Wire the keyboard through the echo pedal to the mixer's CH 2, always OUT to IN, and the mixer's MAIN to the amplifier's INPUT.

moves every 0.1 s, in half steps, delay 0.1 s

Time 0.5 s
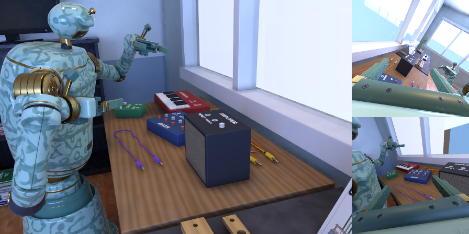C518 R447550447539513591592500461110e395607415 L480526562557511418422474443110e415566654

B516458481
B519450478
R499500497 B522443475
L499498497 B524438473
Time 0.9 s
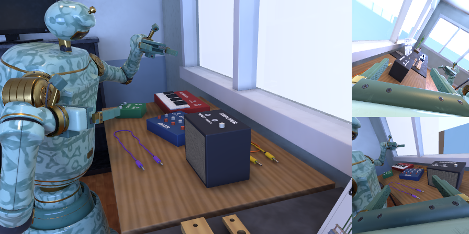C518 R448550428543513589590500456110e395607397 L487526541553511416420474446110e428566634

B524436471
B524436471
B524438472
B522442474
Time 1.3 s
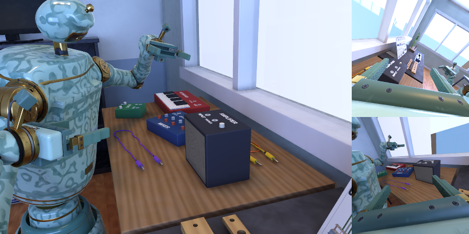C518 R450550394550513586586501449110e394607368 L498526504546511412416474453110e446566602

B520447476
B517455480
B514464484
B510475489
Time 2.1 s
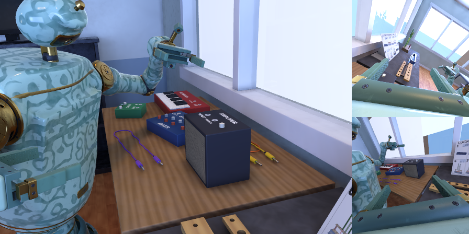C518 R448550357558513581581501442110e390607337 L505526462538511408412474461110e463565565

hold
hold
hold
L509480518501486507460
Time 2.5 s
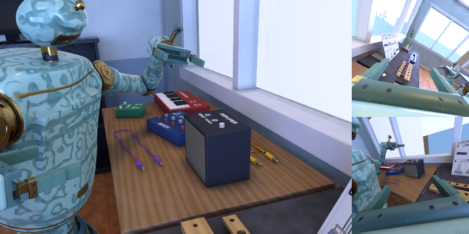C518 R448550358558513581581501442110e390607337 L505526462538511408412474461110e463566565

L519462534502470514460
L529450551504458520460
L535448561505454522469
L538456569503454521500e414354536
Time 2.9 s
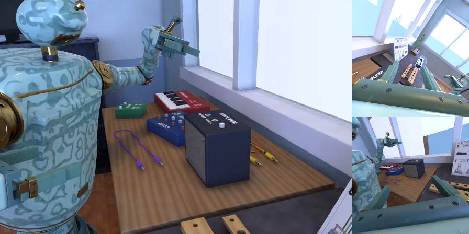C518 R448550358558513581581500442110e390607337 L510518470555518419426466442044e460554569

L534466567502458519500e404366525
L530472563503462517500e425398508
L534478572504458520500e444420496
L543482591505450522500
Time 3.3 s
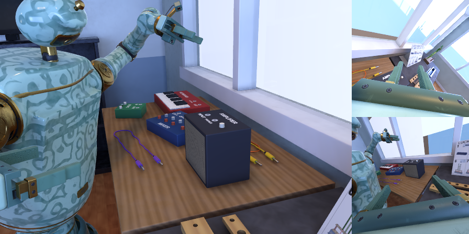C518 R448550358558513581581500442110e390607337 L517511484574528438452458423039e444529574

L547490609506444525500
L550500617505440527500
L549516619505440527500
L547530615505442527500
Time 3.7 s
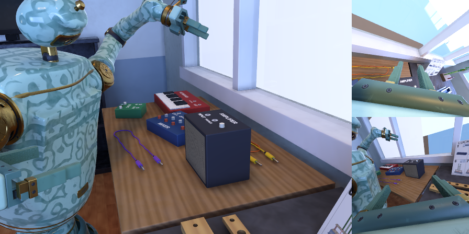C518 R448550358558513581581500442110e390607337 L527510506585544472494456411039e434513571

L543544614505444527500
L540556610506446525500
L537568604506448525500
L531578597506450525500
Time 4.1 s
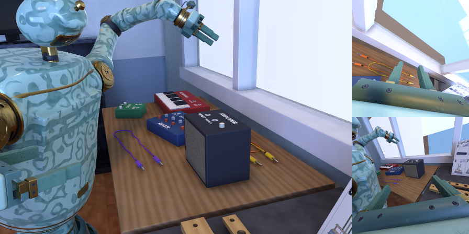C518 R448550358558513581581500442110e390607337 L536519529580560506536461415039e432502565

L528586589505454522500
L525592583506456520500
L521598577504458520500
L518602569504460520500
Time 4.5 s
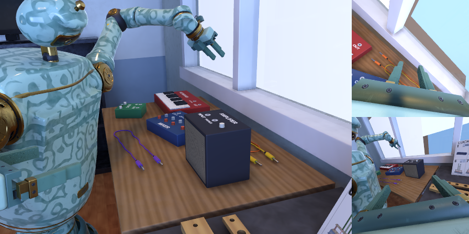C518 R448550358558513581581500442110e390607337 L542537547563571531567471431039e440496560

L515606561505462518500
L512608554505464518500
L508610548503466517500
L507614546503468517500
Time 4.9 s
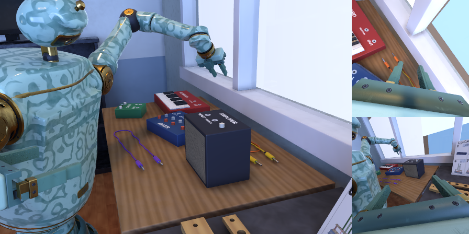C518 R448550358558513581581500442110e390607337 L546558559543577548586482451039e454497556

L504616542502470514500
L502616537502470514500
L500616533502472514500
L500616529503474512500
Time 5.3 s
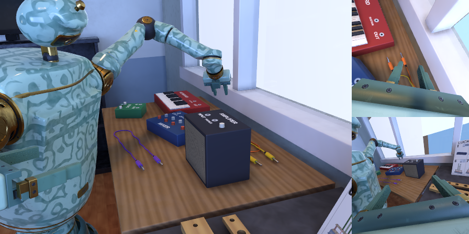C518 R448550358558513581581500442110e390607337 L548581567523579556596492472039e470505552

L498604523502478510500
L497580516501482507500
L497548510500490504500
L497520505
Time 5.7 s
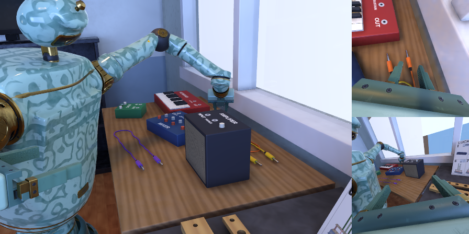C518 R448550358558513581581501442110e390607337 L549601571509580560599499486039e483516547

L497504501
L497500501500500500500
hold
hold
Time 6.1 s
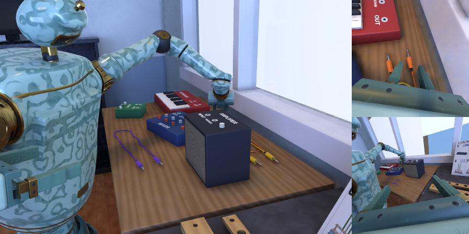C518 R448550358558513581581500442110e390607337 L548602571508580560599500487039e484518547

L501498503500492500489
L501498507500482500500
L501498512500472500500
L500500513500466500500
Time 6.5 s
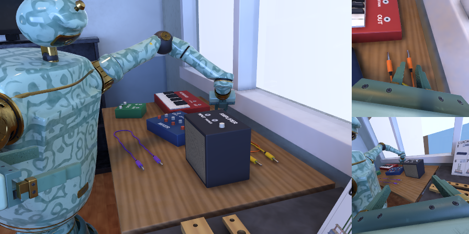C518 R448550358558513581581501442110e390607337 L549602572503580560600500495028e486519545

L500502513500464500500
L500510513502466501500
L501526512502470501500
L500540509500476500500
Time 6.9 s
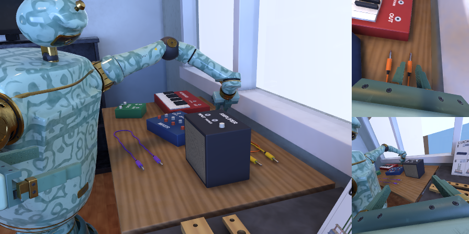C518 R448550358558513581581500442110e390607337 L549603574489580559598500517028e491524540

L500540504500486500500
L499534502
L500520500
L500510500
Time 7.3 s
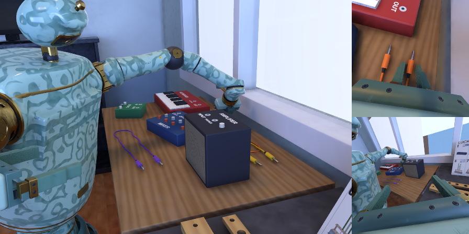C518 R448550358558513581581501442110e390607337 L549612575482580558596501529028e495533537

hold
hold
hold
L499498502500500500472
hold
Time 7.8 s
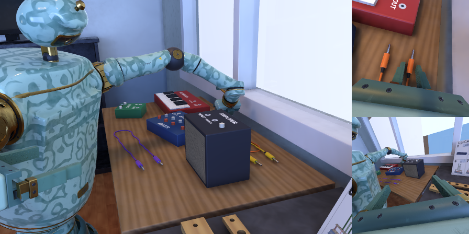C518 R448550358558513581581500442110e390607337 L549613575482580558596501529028e496534536

hold
hold
L498490499
L498474499
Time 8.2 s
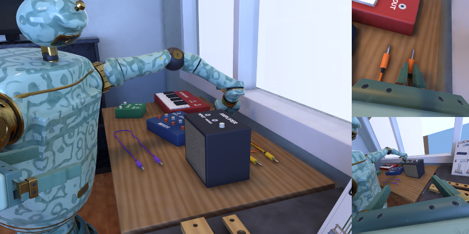C518 R448550358558513581581501442110e390607337 L549613575482580558596501529013e496534536

L500456500
L500442500
L498450499
L498474499500500500500
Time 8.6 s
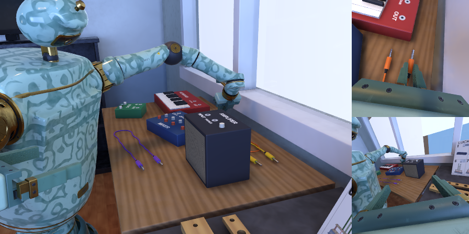C518 R448550358558513581581501442110e390607337 L549603575483580558596500528013e494529537

hold
hold
L500498500
hold
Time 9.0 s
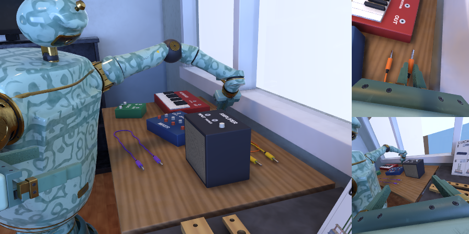C518 R448550358558513581581501442110e390607337 L549602575483580558596500528013e494527537

L496482505496496494500
L488460512489490486500
L475436524481480475500
L466424535473472465500
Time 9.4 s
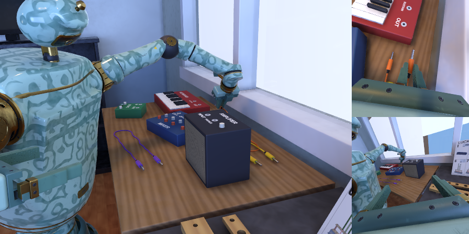C518 R448550358558513581581501442110e390607337 L548596577486584553594495533013e491523541

L460428543467468458500e391470598
L458444546466466455500e384500599
L461464544469466458500
L468480538473470465500
